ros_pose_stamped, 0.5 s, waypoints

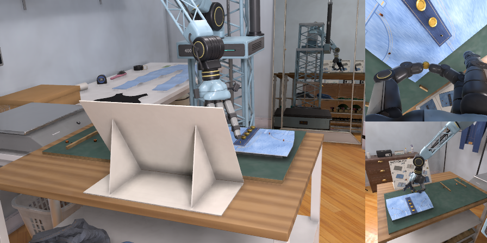R 722 287 78, 10 10 -99, 70 70 14, 11, tips 0 -19 158, 30 98 176, 0 16 160, -30 98 176. Base. Camera 1952 777 520, -86 -43 -29, -43 90 -7
pose: {position: {x: 0.7222, y: 0.2866, z: 0.0781}, orientation: {x: 0.381, y: 0.922, z: 0.064, w: 0.027}}
gripper: {position: 0.0113}
thumb: {thumb_x: 0.0000, thumb_y: -0.0188, thumb_z: 0.1581}
index: {index_x: 0.0303, index_y: 0.0978, index_z: 0.1757}
middle: {middle_x: 0.0000, middle_y: 0.0159, middle_z: 0.1602}
ring: {ring_x: -0.0303, ring_y: 0.0980, ring_z: 0.1755}
base: {forward: 0.0000, left: 0.0000, turn_left: 0.000}

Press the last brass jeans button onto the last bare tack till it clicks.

pose: {position: {x: 0.7156, y: 0.3565, z: 0.0601}, orientation: {x: 0.327, y: 0.942, z: 0.068, w: 0.024}}
gripper: {position: 0.0000}
thumb: {thumb_x: 0.0000, thumb_y: -0.0128, thumb_z: 0.1550}
index: {index_x: 0.0303, index_y: 0.0977, index_z: 0.1758}
middle: {middle_x: 0.0000, middle_y: 0.0064, middle_z: 0.1551}
ring: {ring_x: -0.0303, ring_y: 0.0979, ring_z: 0.1756}
base: {forward: 0.0004, left: 0.0000, turn_left: 0.000}
